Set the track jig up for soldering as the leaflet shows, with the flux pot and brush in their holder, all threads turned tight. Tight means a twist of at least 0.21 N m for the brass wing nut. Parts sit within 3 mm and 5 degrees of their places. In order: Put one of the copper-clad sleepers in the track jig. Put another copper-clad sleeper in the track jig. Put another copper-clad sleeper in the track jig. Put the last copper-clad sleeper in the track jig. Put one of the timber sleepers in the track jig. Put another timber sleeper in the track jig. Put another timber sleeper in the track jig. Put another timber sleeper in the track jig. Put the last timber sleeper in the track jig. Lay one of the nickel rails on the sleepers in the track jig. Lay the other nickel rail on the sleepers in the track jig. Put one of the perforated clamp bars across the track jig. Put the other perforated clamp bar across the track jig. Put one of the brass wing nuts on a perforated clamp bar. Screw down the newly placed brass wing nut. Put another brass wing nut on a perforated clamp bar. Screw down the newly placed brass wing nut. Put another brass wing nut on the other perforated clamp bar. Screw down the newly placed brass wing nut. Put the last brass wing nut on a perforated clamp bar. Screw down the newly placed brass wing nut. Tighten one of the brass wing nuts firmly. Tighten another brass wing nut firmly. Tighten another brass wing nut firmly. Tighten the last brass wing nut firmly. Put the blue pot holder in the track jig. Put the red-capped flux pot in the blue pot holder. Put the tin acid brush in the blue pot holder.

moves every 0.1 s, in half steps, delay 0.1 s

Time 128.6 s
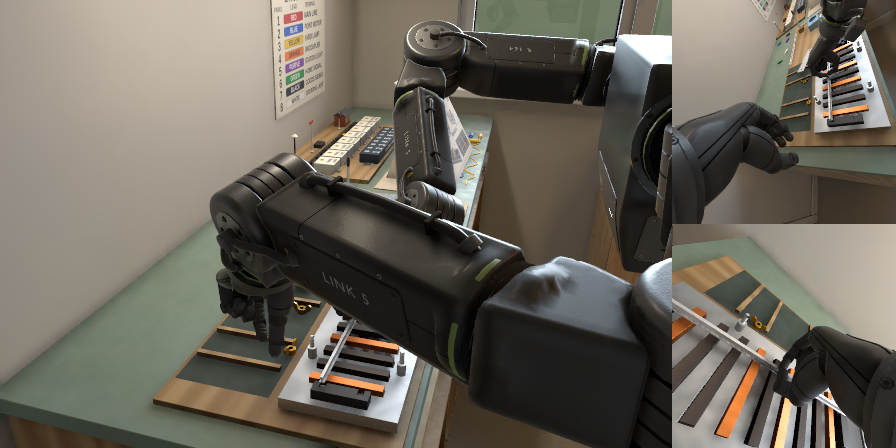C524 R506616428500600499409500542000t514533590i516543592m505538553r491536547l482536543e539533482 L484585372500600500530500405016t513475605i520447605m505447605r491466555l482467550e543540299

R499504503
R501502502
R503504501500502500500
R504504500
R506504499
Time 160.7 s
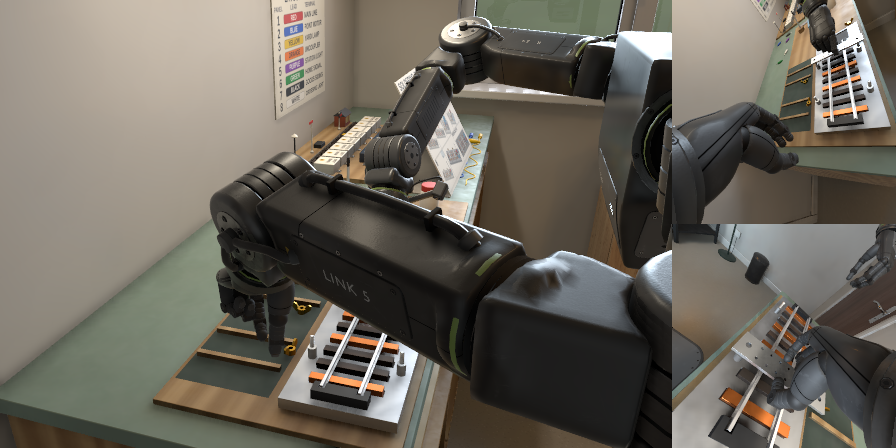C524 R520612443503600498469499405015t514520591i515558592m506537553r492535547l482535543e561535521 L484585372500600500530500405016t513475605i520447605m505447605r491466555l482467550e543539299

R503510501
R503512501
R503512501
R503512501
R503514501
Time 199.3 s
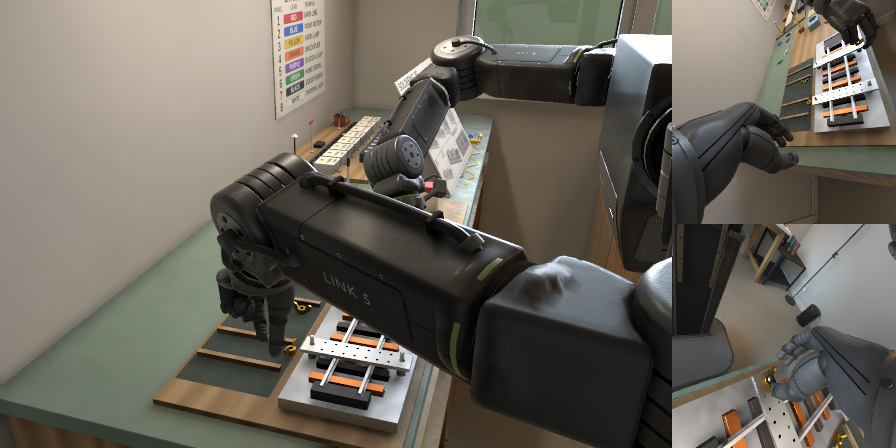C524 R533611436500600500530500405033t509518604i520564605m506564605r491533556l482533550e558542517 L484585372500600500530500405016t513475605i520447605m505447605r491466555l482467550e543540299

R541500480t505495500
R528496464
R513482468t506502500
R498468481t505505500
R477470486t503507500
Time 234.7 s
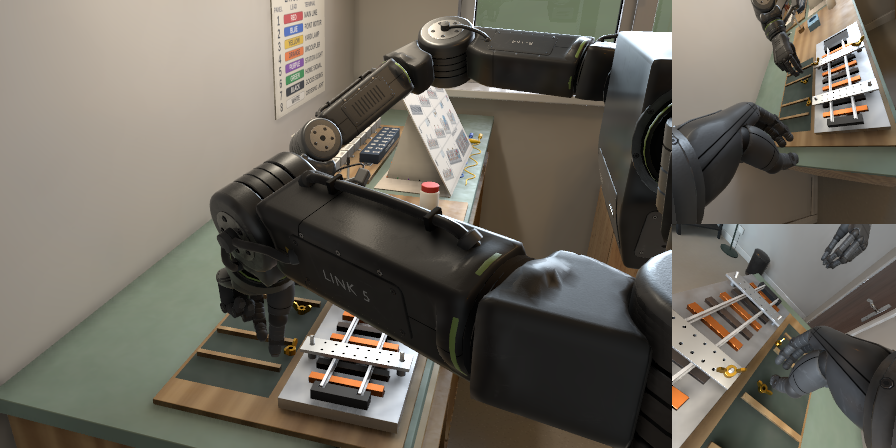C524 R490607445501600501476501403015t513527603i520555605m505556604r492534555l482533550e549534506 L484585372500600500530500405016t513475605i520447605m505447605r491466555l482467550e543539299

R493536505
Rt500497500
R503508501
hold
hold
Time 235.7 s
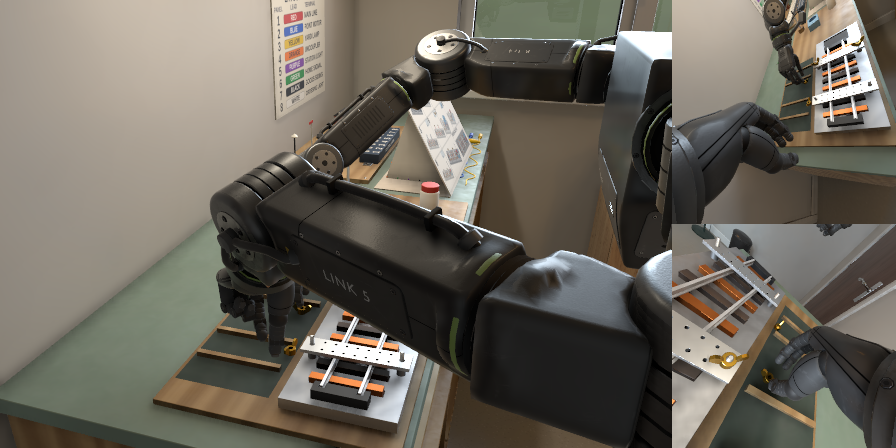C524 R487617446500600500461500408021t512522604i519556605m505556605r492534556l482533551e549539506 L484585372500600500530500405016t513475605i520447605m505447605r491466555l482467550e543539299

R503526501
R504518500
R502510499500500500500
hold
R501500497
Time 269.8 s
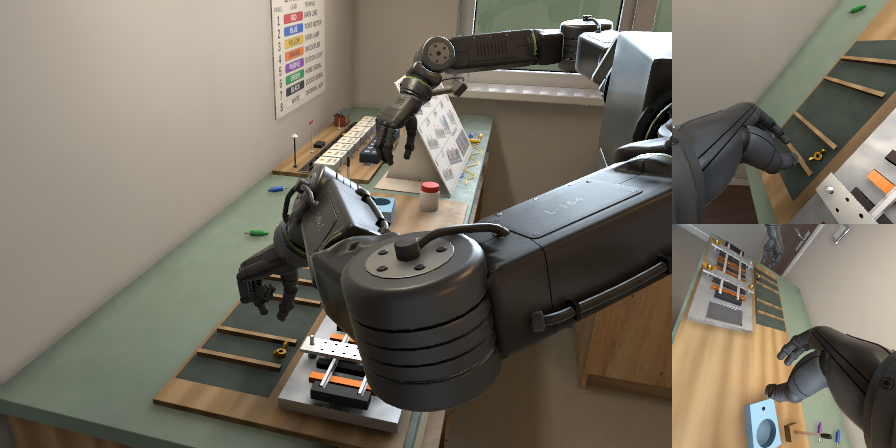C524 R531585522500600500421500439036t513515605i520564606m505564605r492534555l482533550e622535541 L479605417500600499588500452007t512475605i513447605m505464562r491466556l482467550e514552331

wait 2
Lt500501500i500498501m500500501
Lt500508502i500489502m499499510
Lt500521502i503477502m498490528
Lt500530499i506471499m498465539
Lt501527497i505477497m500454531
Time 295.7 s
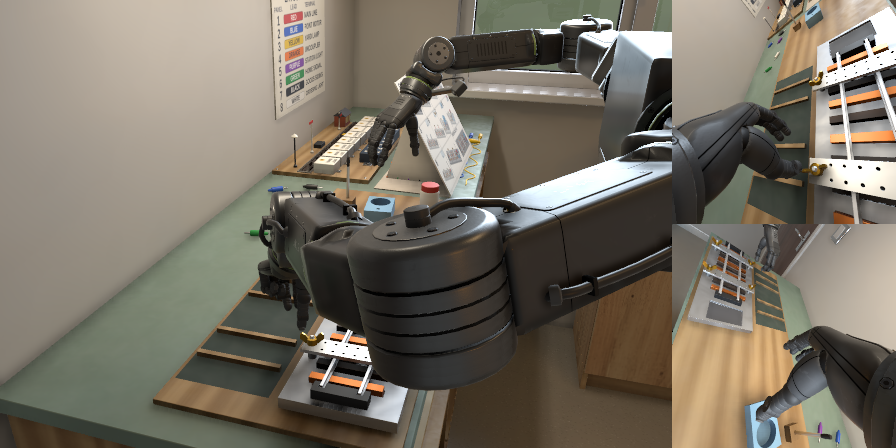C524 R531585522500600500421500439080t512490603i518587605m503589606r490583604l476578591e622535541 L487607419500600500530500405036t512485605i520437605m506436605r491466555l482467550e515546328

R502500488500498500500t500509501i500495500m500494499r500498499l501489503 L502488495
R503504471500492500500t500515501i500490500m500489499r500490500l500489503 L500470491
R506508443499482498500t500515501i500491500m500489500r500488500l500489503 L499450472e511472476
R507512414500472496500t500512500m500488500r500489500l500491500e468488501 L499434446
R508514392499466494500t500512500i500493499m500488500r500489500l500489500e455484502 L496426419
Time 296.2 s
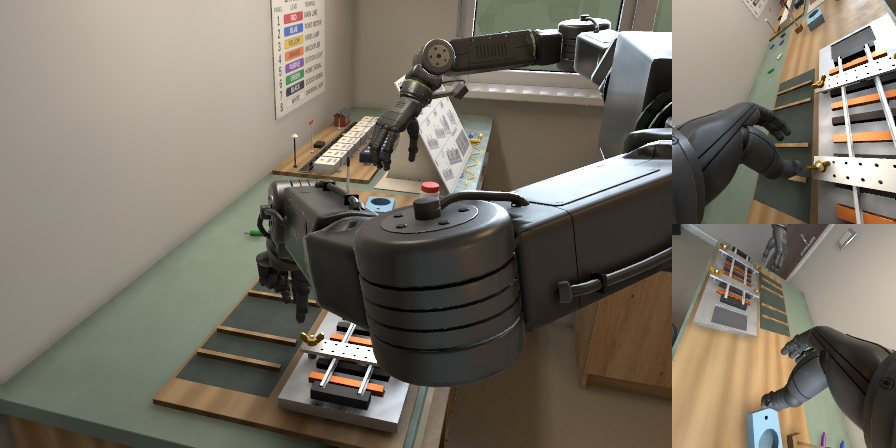C524 R531586517501600500424500434060t512505605i518575606m503579605r490577602l477571592e621535542 L487602417500600500530500405036t512485605i520437605m506436605r491466555l482467550e516544326

R509518379499462494500t500512500i500491500m500488500r500488500l500489500e444478500 L495426398
R510520372498460494500t500511500i500490500m500488500r500488500l500496500 L493430383
R509520370498458494500t500508500i500489500m500488500r500489500l500497500 L494436376
R509520370497458493500t500503500i500494500m500495500r500494500 L494440374
R509520370497458493500t500503500i500493500m500495500r500497500 L495444372
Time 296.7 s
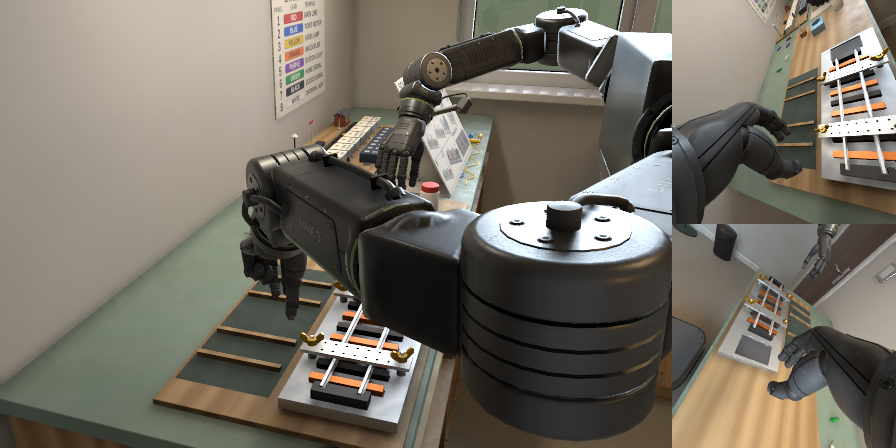C524 R533590492505600501445503416028t512520605i518562606m503560605r490559602l477560592e610531541 L485588395500600500530500405036t512485605i520437605m506436605r491466555l482467550e527538311

R509522370495458493500t501504499i500496499m500499500 L494458381
R509522370496458495500t501512497i500493498m500496499e392488472 L496478395
R509522370496458495500t501500500i500499500m500499500e386490462 L496500421
R509522370493458494500t500497501e382498453 L498514451
R509524370493460494500e382508444 L500518476
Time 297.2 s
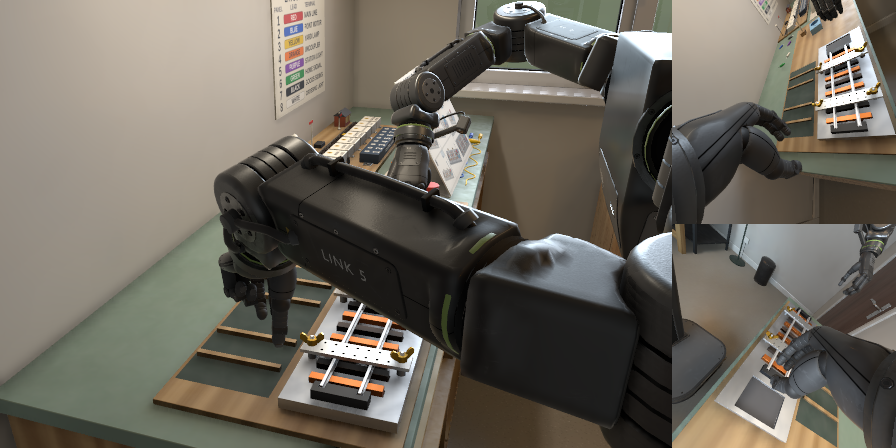C524 R534594465510600501473504404017t513526604i518556605m503556605r490558602l477559592e588528537 L484582374500600501530501405036t512485605i520437605m506436605r491466555l482467550e541538299

R510530372493460494500e383516435
R508540388493464494500 L503504497498500501500
R508548412494472496500
R506550443495482498500
R504542470
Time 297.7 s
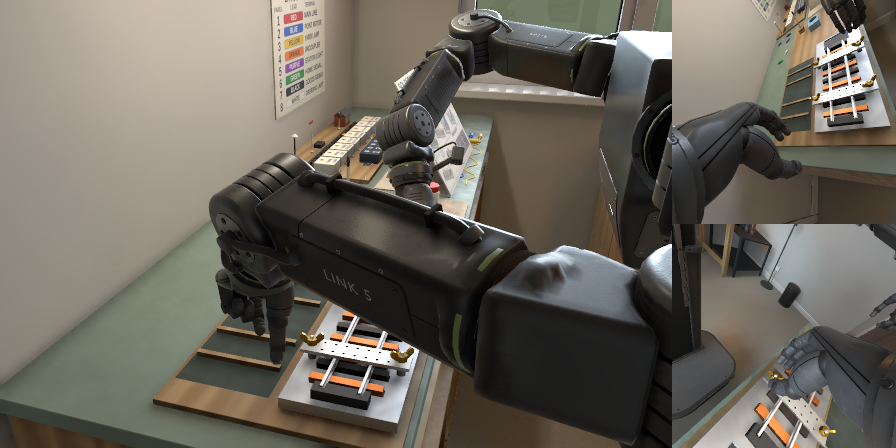C524 R536602442514599501499501400022t513522605i518557606m503557605r490557602l477559592e566532525 L484585371500600500530500405036t512485605i520437605m506436605r491466555l482467550e543538298

R503528488 L503498503
hold
hold
hold
R503500501
hold
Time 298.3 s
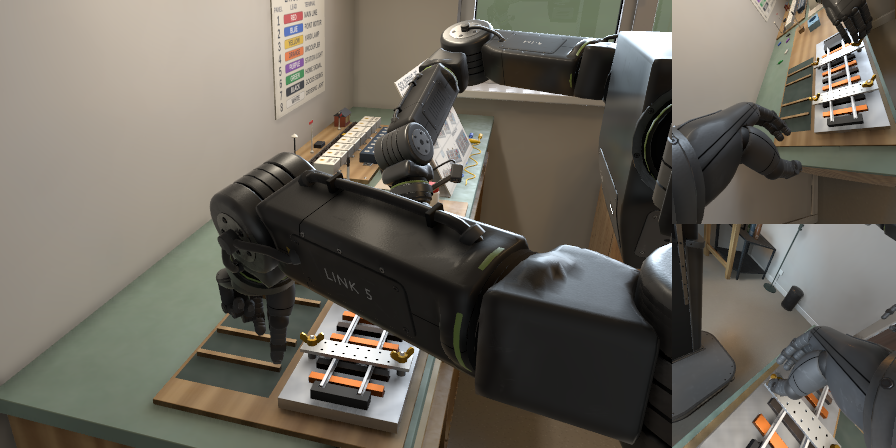C524 R536607439514599500501500400022t513522605i518557606m503557605r490557602l477559592e562536522 L484585372500600500530500405036t512485605i520437605m506436605r491466555l482467550e543538298

hold
hold
R503500503 L503498503
R504500505 L504498505
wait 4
R503502501t500501500i500499500m500499500r500499500l500499500
R503506503500502500500
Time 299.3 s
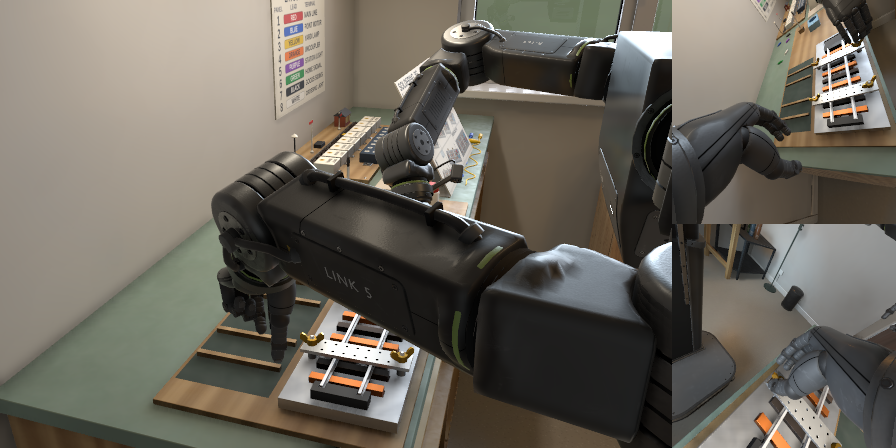C524 R536607440514599500501500400022t513522605i518557606m503557605r490557602l477559592e562536522 L484585372500600500530500405036t512485605i520437605m506436605r491466555l482467550e543538298

R503514503
R503520503
R503522501
R501520502e493506494
Re495500498
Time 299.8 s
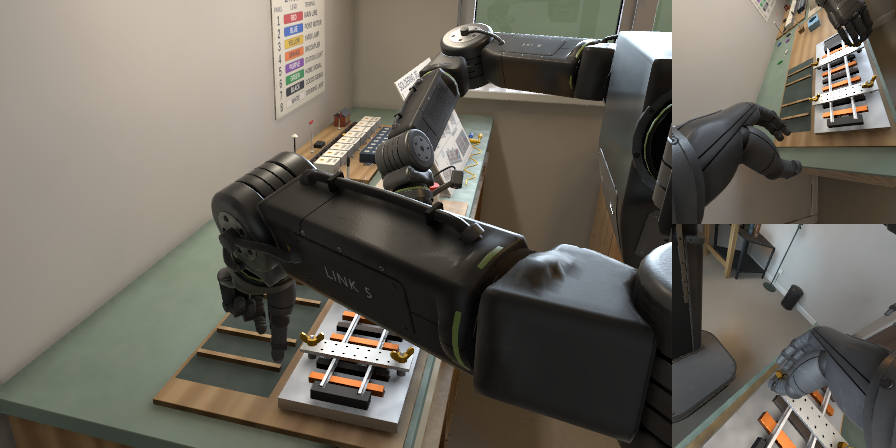C524 R536610440514599500500500400020t513523605i518556606m503556605r490557602l476558592e562538522 L484585372500600500530500405036t512485605i520437605m506436605r491466555l482467550e543538298

hold
hold
Rt500503500i500496500m500497500r500497500l500496500
Rt500505500i500494500m500495500r500494500l500494500
R503500501t500505500i500494500m500495500l500494500
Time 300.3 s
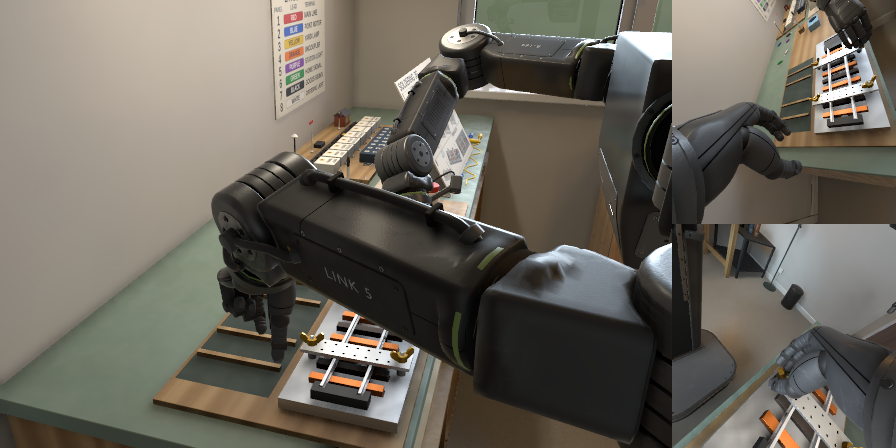C524 R536612440514599500500500400017t513525605i518554606m503555605r490555602l476556592e562538521 L484585372500600500530500405036t512485605i520437605m506436605r491466555l482467550e543538298

Rt500505500i500494500m500500499r500494500l501494500
R503500501t499505500i500494500m500501499r500494500l501494500
Rt499505500i500493500r500499499l500494500
Rt500505500i500499499r500500499l500495499
Rt500505500
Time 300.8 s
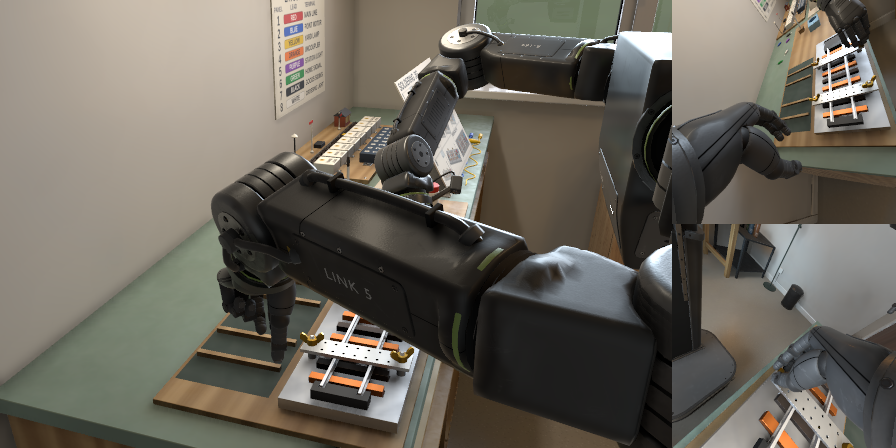C524 R536612440514599500500500400006t512532605i518547607m503555605r489550603l477546592e562538521 L484585372500600500530500405036t512485605i520437605m506436605r491466555l482467550e543538298

R503500501500504500500t501508497i499492497m500498499r500499500l501500500
R503500501500516500500t502518491i499485495m501495498r501497499l500501500
R502498499500532500500t504527483i498479491m501492497r501495498
R501498497500542500500t505528482m501491497r501494498
R502498495500548500500t505524484i498485492
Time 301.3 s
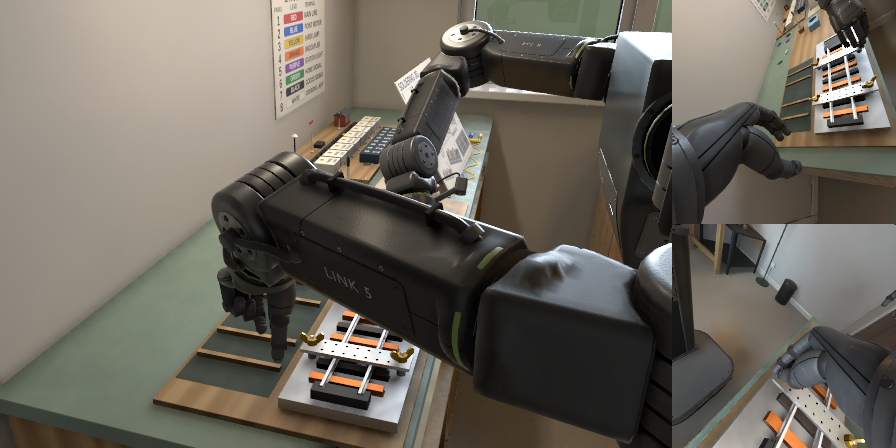C524 R536612440514599499489500401000t512541602i518538603m504554605r489550602l477545591e562537522 L484585372500600500530500405036t512485605i520437605m506436605r491466555l482467550e543538299

R502498495500548500500t504515492i498491496m500491497r501496499e503466501
R502498495500548500500t504513493i499492496m499492497l500499500e511492510
R503498497500548500500t505514493i498492496e519522518
R500498496498550501500
R500498496498550501500
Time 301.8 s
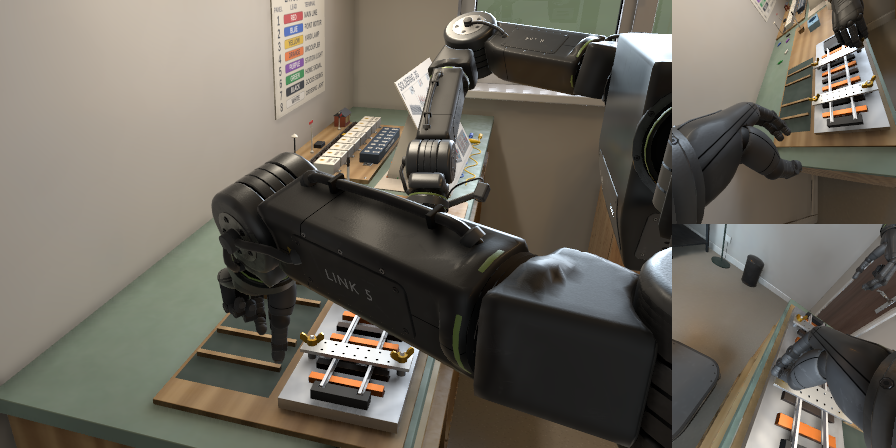C524 R536612438513599495457501410000t511540602i518537603m503553605r490550602l477544591e564533523 L484585372500600500530500405036t512485605i520437605m506436605r491466555l482467550e543538299

R498498496498552501500t506517491r500495498
R498498496500552500500 L503498501
R497498497500552500500t506516492i497494497
R497498497500550500500t506519490i497493496m501491496
R497498497498550501500t507522488i497491495r501495498
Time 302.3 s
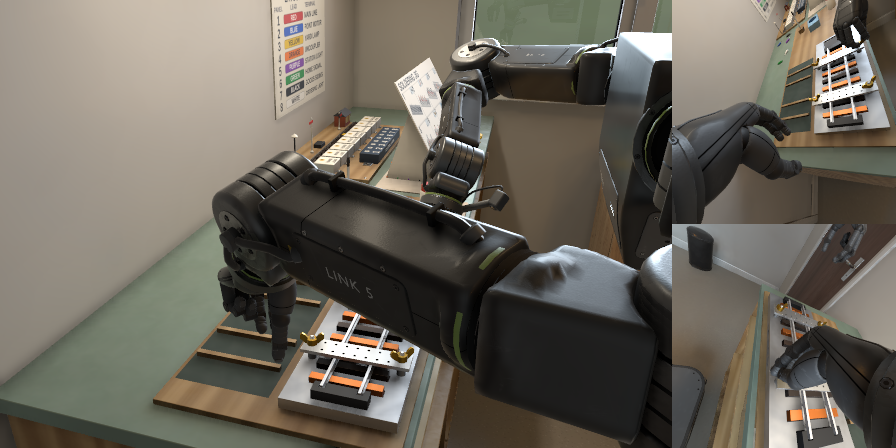C524 R536612437510599490428501431000t512539602i520536603m503553605r489549602l477544591e568545527 L484584372500600500530500405036t512485605i520437605m506436605r491466555l482467550e543538299

R497498497499550503500t507525485i497490494m501490495r501494498
R497498499501550502500i498489494m500490496
R496500500500550500500t510525485i499489494r501493497
R496500500500550500500e482524479
R496500500500550500500t511526484i499489494
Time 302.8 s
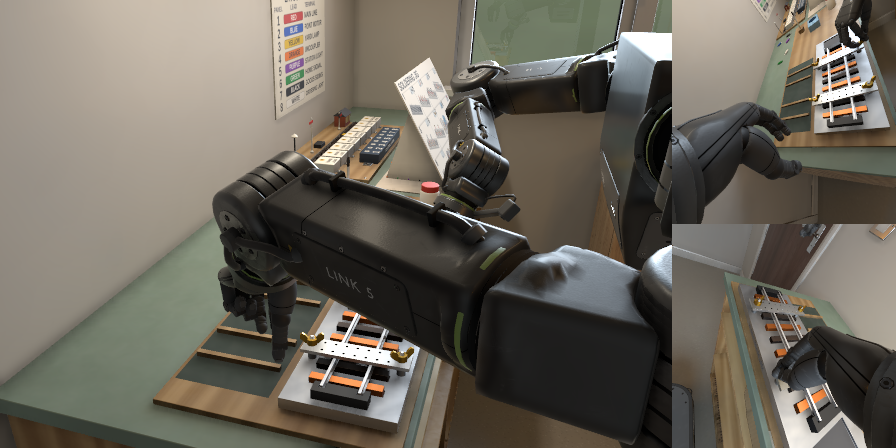C524 R535612436506599487408500460000t510539603i517535602m504553605r489551603l477544591e569555525 L484584372500600500530500405036t512485605i520437605m506436605r491466555l482467550e543538299

R497500499500550500500e471518469
R497500499500550500500t511527484e463508466
R497500499500550500500t512528484e450488456
R497500497502550499500e426442445
R497500497502548499500t513528483e409396426
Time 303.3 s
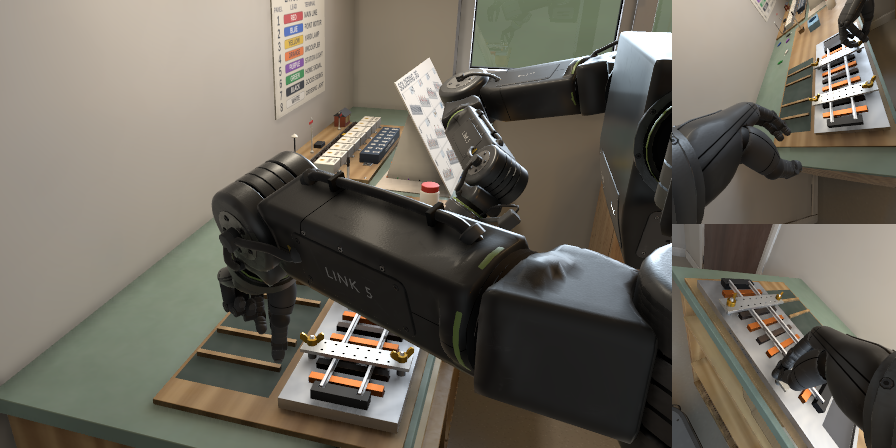C524 R534612435501599485400500494000t509537603i517534602m504553605r489553603l477544591e563557520 L484584372500600500530500405036t512485605i520437605m506436605r491466555l482467550e543538299

R498500501502536499500r501491496e427400436
Rm500491496
R499500503t515529482
hold
Rt516529482r501490496
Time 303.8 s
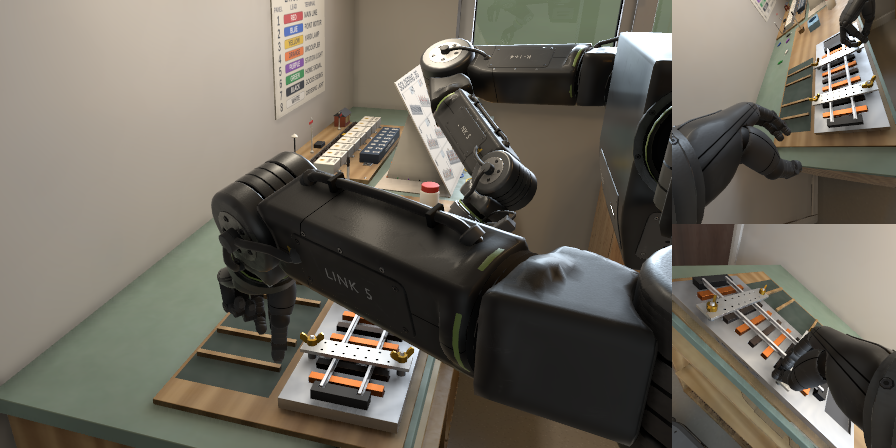C524 R534612435498599485401500512000t508537603i517533602m504553605r489554603l477544591e552543510 L484584372500600500530500405036t512485605i520437605m506436605r491466555l482467550e543538299

hold
R501500502500500500500
Rt517529482r501491496
hold
hold
Rt512519492i499494497m500494498r500495498
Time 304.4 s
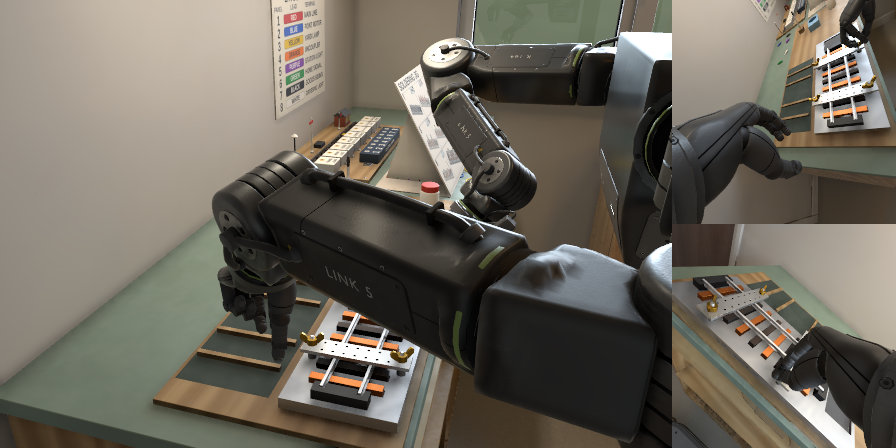C524 R534612435498599484401499512000t509537603i517533602m504553605r489554602l477544591e552543510 L484584372500600500530500405036t512485605i520437605m506436605r491466555l482467550e543538299

Rt502503499i500499500m500499500r500499500
Rt500499500i500501500m500501500r500501500l500501500
R503500501t500499500i500502500m500502500r500502500l500502500
Rt501499500i500505502m500502500r500502500l500503500
Rt502499500i500505501m500503500r500503500l500503500
Rt503492500i501515502m500507500r500506500l500509500
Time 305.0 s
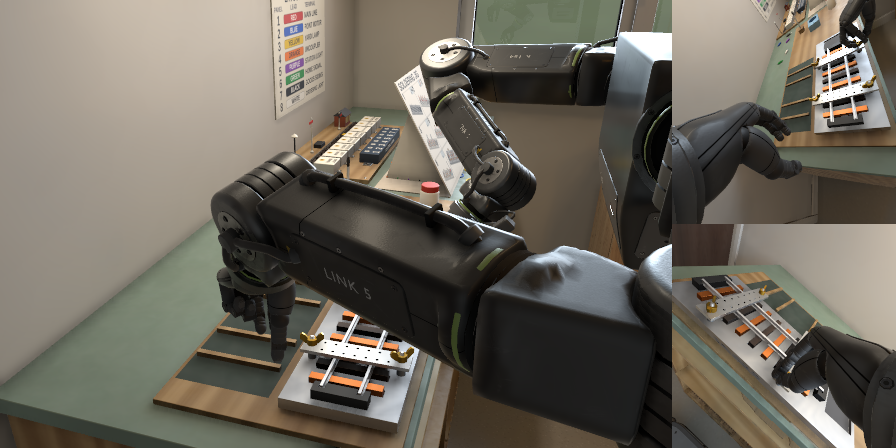C524 R534612435498599485401500512000t507534603i517534603m504555605r489557603l477547591e552543510 L484585372500600500530500405036t512485605i520437605m506436605r491466555l482467550e543538299

Rt504490501i501517502m500507500
Rt504491501i501517501m500504500r500502500l500507500
Rt503495501i500513501m500499500r500498500l500505500
Ri500506500m500497500r500496500
Ri500502500m500496500r500495499
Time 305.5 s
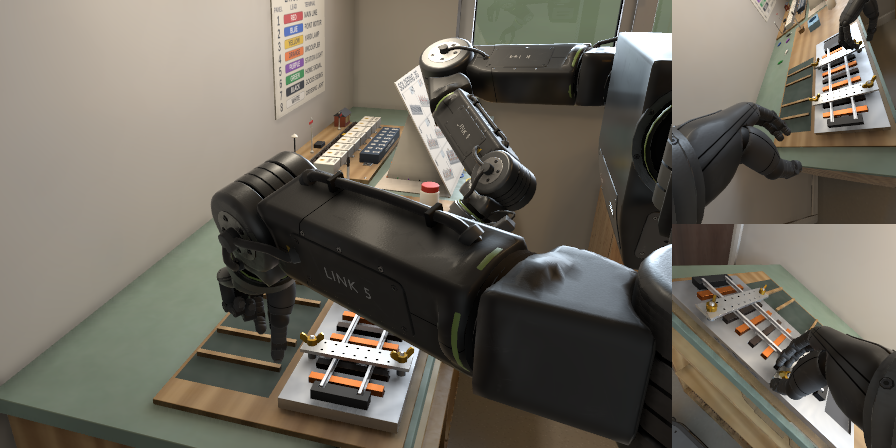C524 R534612435498599485401500512021t511524604i518553605m504561605r489561603l477556591e552543510 L484585372500600500530500405036t512485605i520437605m506436605r491466555l482467550e543538299

Rm500496500
Ri500500501
hold
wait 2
R501480502502500499500e497476497
R498460501503498501500t501499500i500501500m500501500r500501500l500501500e492446492 Le498498501
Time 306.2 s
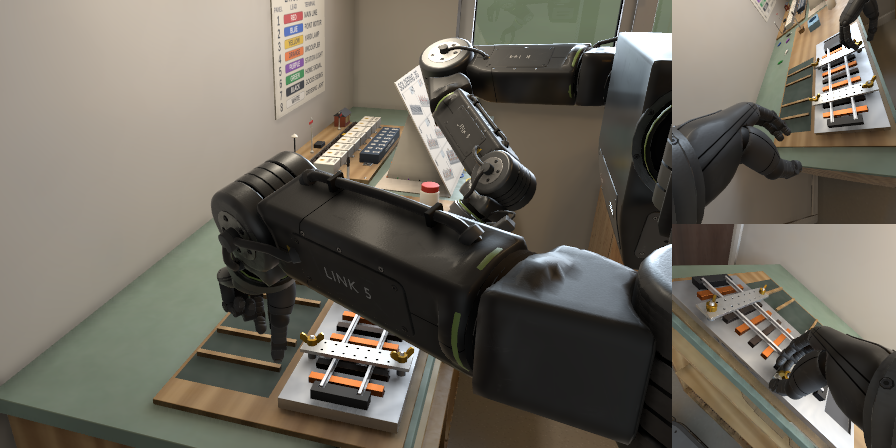C524 R534612435498599485401500512020t512523605i518556606m504556605r489556602l477558591e552543510 L484585372500600500530500405036t512485605i520437605m506436605r491466555l482467550e543538299

R486442493503482501500e497410493
R471436484505464502500e505404502
R457446475505444502500e513414505
R445464469505430502500e513434501
R439480465504422500500
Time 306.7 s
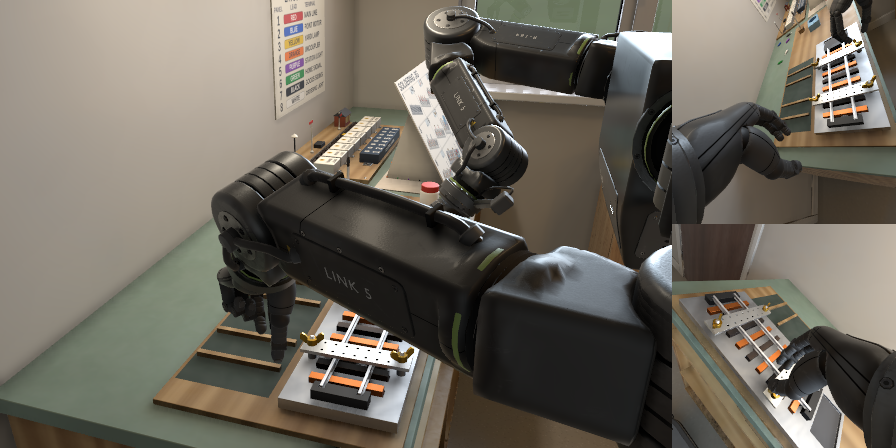C524 R530602433500599488400499496022t513522605i518557606m504557605r489557602l477559591e552528509 L484584372500600500530500405036t512485605i520437605m506436605r491466555l482467550e543538299

R437490464504418500500
R437494464502416499500e492442462
R438496463500418500500e485426435
R448494470498432501500e483430427
R458494474498448501500
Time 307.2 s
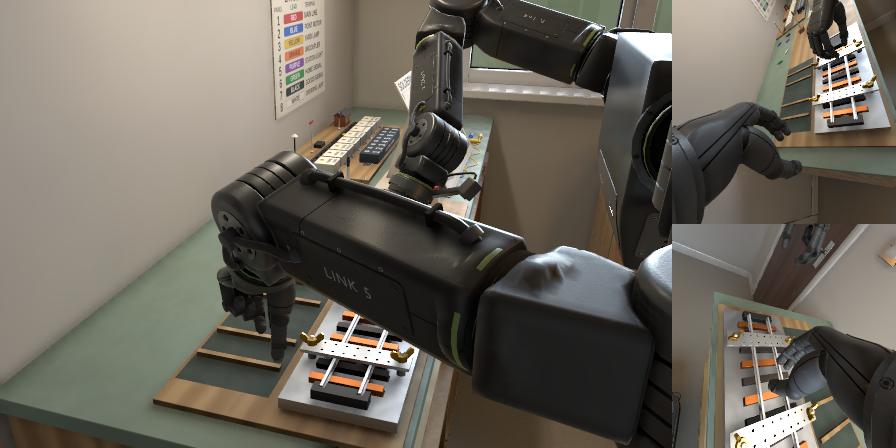C524 R517600425507600494419502442022t513522605i518557606m504557605r489557602l477559591e551516503 L484585372500600500530500405036t512485605i520437605m506436605r491466555l482467550e543538298

R464494478497460503500e489408370
R464492483497466503500e495412352
R464492483496460502500e494446374
R458496479499446498500e483496411
R454502474500432496500e470540441
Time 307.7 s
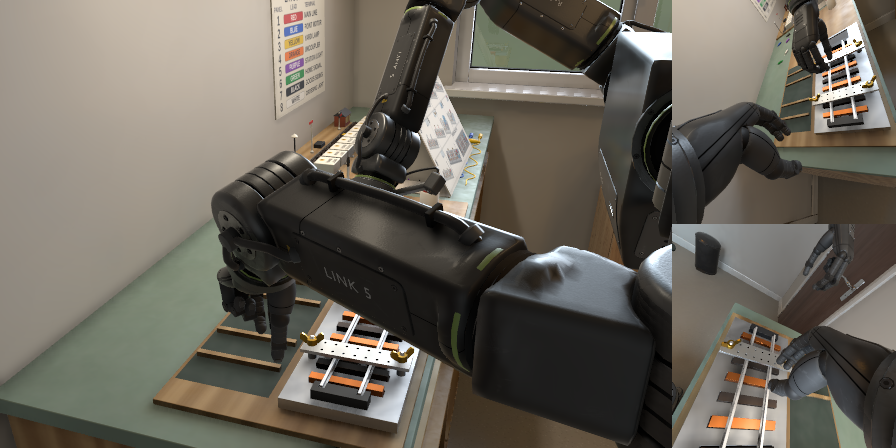C524 R508599420507600494442499419022t513522605i518557606m504557605r489557602l477559591e549499479 L484584372500600500530500405036t512485605i520437605m506436605r491466555l482467550e543538299

R447510473502424495500e458574459
R448520475502428495500e455596472
R456534480500440496500e457606477
R469542485500456496500e467602484
R483538492e479576492
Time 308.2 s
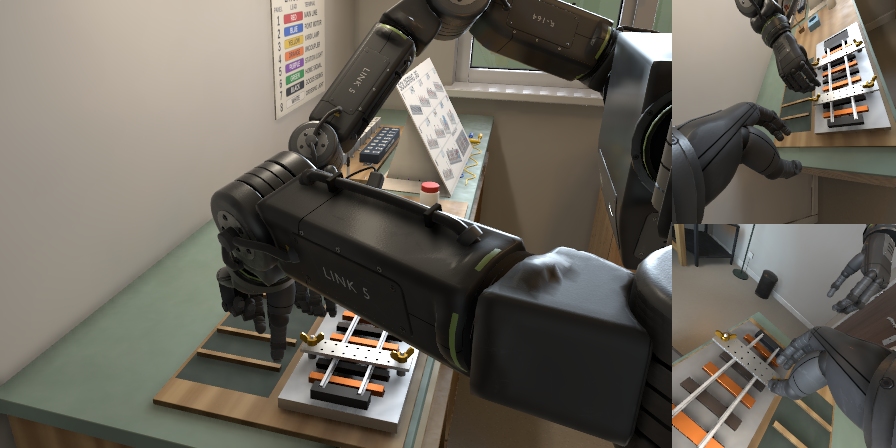C524 R498601415513599498483500401022t513522605i518557606m504557605r489557602l477559591e542513470 L484585372500600500530500405036t512485605i520437605m506436605r491466555l482467550e543538299

R495526498
R500514500
hold
R503500501499500503500
hold
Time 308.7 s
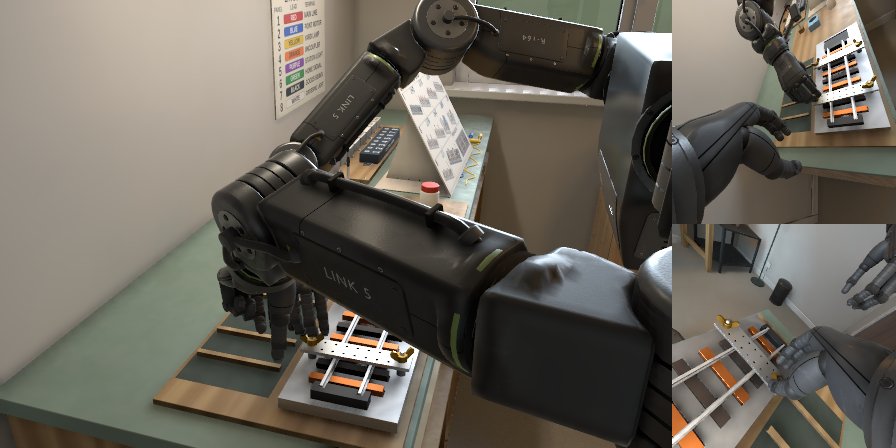C524 R495607413515599500498500400022t513522605i518557606m504557605r489557602l477559591e539522469 L484584372500600500530500405036t512485605i520437605m506436605r491466555l482467550e543538298

hold
R504502500500498500500t500501500i500499500m500499500r500499500l500499500
R507506501e497514503
R507514501501498502500e494522507
R504520500e497524508
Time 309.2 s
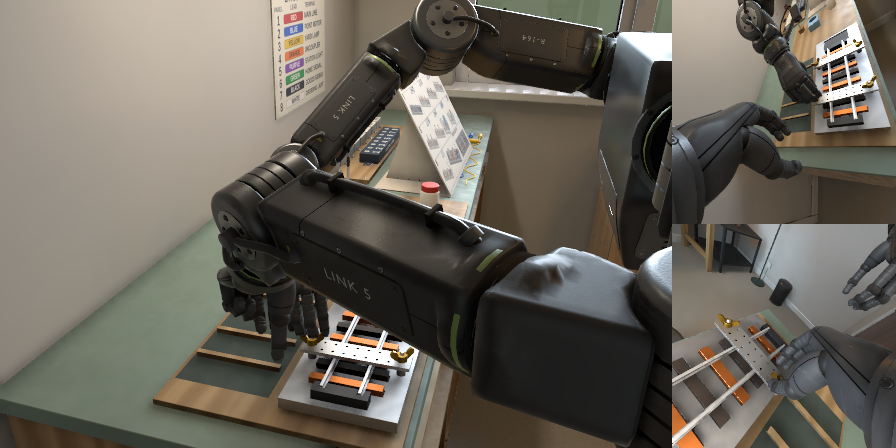C524 R495608413514599500499500400021t513523605i518556606m504556605r489557602l476558591e539523469 L484585372500600500530500405036t512485605i520437605m506436605r491466555l482467550e543538298

R503522501e494530507
R503518501
R503512501
hold
hold
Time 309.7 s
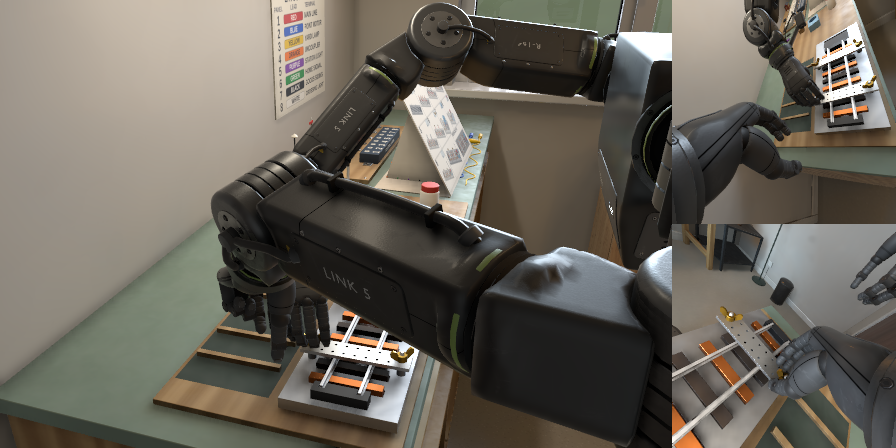C524 R496612413513599500499500400020t513523605i518556606m504556605r489556602l476558591e538527471 L484584372500600500530500405036t512485605i520437605m506436605r491466555l482467550e543538298

Rt500503500i500496500m500498500r500498500l500497500
Rt500505500i500494500m500495500r500496500l500495500
Rt500505500i500494500r500496500
Rt500505500i500494500m500495500r500496500l501495500
Rt500505500i500494500m500497500r500496500l500495500
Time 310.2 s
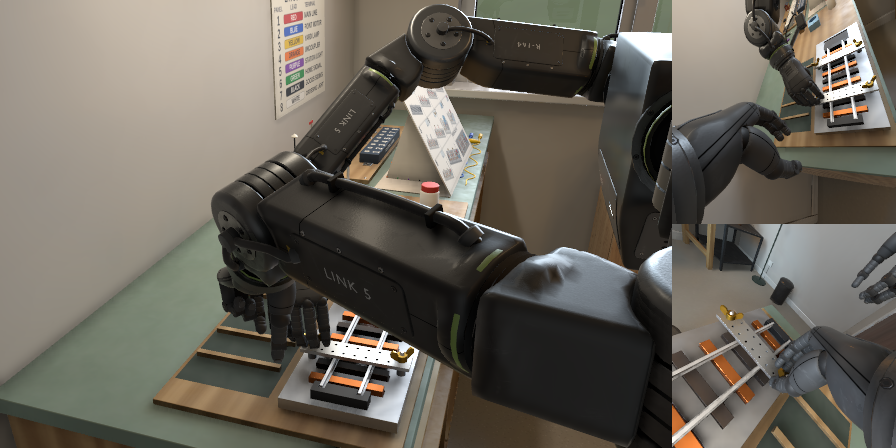C524 R496612413513599500499500400013t513526605i518551606m504553605r489554602l476554591e538527471 L484585372500600500530500405036t512485605i520437605m506436605r491466555l482467550e543538298

Rt499505500i500493500m499500500r500496500l500495500
Rt499505500m500501500r500496500l500495500
Rt500505500i500498499r500495500l500495500
Rt500504498i500495498m500498499r500497500l500495500
Rt502514494i499489496m500494498r501498499l500496500e499500492
